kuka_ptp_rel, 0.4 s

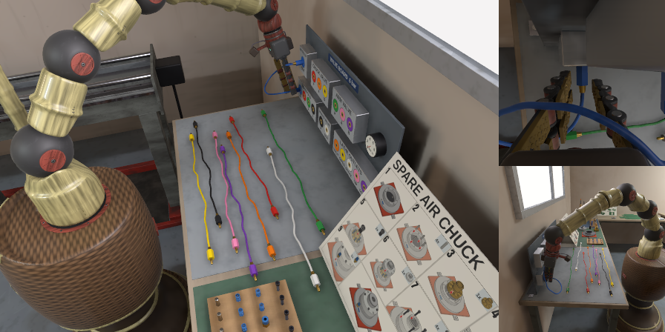R joints -20 40 17 60 -20 59 40, 783 193 859, 19 -24 -95, -19 -96 21, 26. Torso joints 89. Base. Camera 255 -801 1506, 24 71 -66, 91 -40 -9

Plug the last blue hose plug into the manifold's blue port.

PTP_REL {A1 -0.52, A2 -4.41, A3 1.02, A4 3.78, A5 0.97, A6 -1.31, A7 -1.51}
GRIP(26.5)
